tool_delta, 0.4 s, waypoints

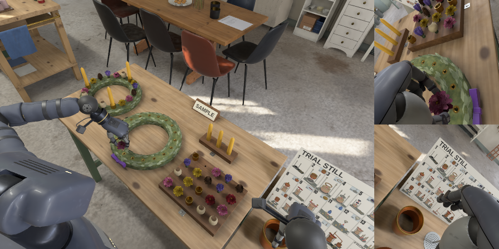R 297 653 225, 0 100 0, 65 0 76, 96, tips 15 -12 123, 21 106 124, 4 106 125, -13 107 122, -28 104 102. L -254 797 609, 0 100 0, -98 0 21, 18, tips 15 -25 124, 16 -70 126, 6 -45 62, -10 -43 56, -22 -42 51. Base. Camera 869, 3 73 68, 100 -4 0

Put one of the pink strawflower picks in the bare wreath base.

R500500500 L501500523500500499485t501492499i501508498m500501501r500500500l500500500 B500500500
